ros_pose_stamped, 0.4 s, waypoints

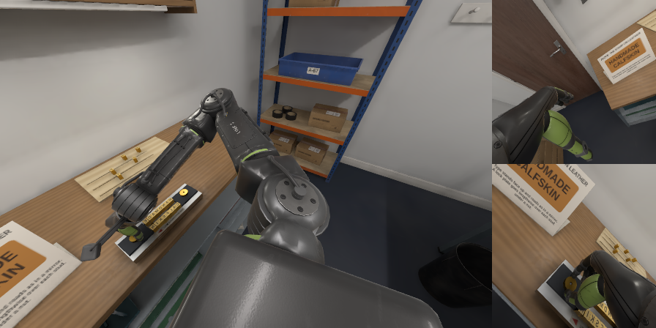R 439 -169 47, -1 1 -100, 100 3 -1, 12, tips 15 27 124, 15 66 125, 7 43 72, -10 40 64, -21 39 58. L 350 352 344, 0 0 -100, -100 0 0, 96, tips 15 12 123, 21 -106 124, 4 -106 125, -13 -107 122, -28 -104 102. Base. Head -70 42. Camera 50 -78 536, 25 -70 -67, -94 -34 0
right_pose: {position: {x: 0.4390, y: -0.1691, z: 0.0472}, orientation: {x: -0.695, y: -0.719, z: 0.000, w: 0.006}}
right_gripper: {position: 0.0124}
right_thumb: {thumb_x: 0.0149, thumb_y: 0.0272, thumb_z: 0.1239}
right_index: {index_x: 0.0155, index_y: 0.0656, index_z: 0.1254}
right_middle: {middle_x: 0.0065, middle_y: 0.0435, middle_z: 0.0720}
right_ring: {ring_x: -0.0101, ring_y: 0.0401, ring_z: 0.0641}
right_little: {little_x: -0.0214, little_y: 0.0390, little_z: 0.0582}
left_pose: {position: {x: 0.3500, y: 0.3523, z: 0.3441}, orientation: {x: 0.707, y: -0.707, z: 0.000, w: 0.001}}
left_gripper: {position: 0.0960}
left_thumb: {thumb_x: 0.0151, thumb_y: 0.0120, thumb_z: 0.1231}
left_index: {index_x: 0.0211, index_y: -0.1057, index_z: 0.1242}
left_middle: {middle_x: 0.0040, middle_y: -0.1062, middle_z: 0.1253}
left_ring: {ring_x: -0.0125, ring_y: -0.1069, ring_z: 0.1215}
left_little: {little_x: -0.0281, little_y: -0.1044, little_z: 0.1022}
base: {forward: 0.0000, left: 0.0000, turn_left: 0.000}
head: {pan: -1.222, tilt: 0.738}

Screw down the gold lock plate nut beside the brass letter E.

right_pose: {position: {x: 0.4391, y: -0.1683, z: 0.0470}, orientation: {x: -0.918, y: -0.396, z: 0.001, w: 0.002}}
right_gripper: {position: 0.0000}
right_thumb: {thumb_x: 0.0168, thumb_y: 0.0402, thumb_z: 0.1210}
right_index: {index_x: 0.0171, index_y: 0.0507, index_z: 0.1215}
right_middle: {middle_x: 0.0066, middle_y: 0.0435, middle_z: 0.0683}
right_ring: {ring_x: -0.0100, ring_y: 0.0400, ring_z: 0.0597}
right_little: {little_x: -0.0205, little_y: 0.0397, little_z: 0.0543}
left_pose: {position: {x: 0.3502, y: 0.3530, z: 0.3437}, orientation: {x: 0.707, y: -0.707, z: 0.000, w: 0.002}}
